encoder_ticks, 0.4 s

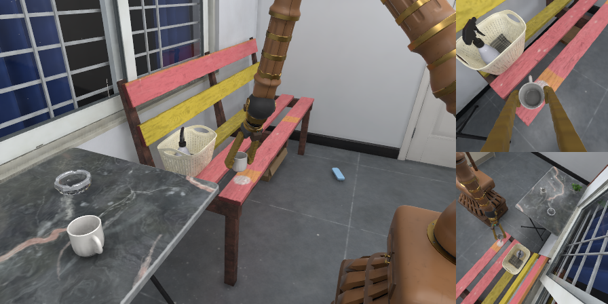R joints 18 40 128 -138 17 -18, 746 -296 626, 33 -31 -89, -68 -73 0, 68. Camera 349 752 1249, 35 -82 -46, -92 -40 2
2249,2507,3501,478,2241,1841,68

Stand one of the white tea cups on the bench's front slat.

2256,2577,3488,389,2287,1945,59
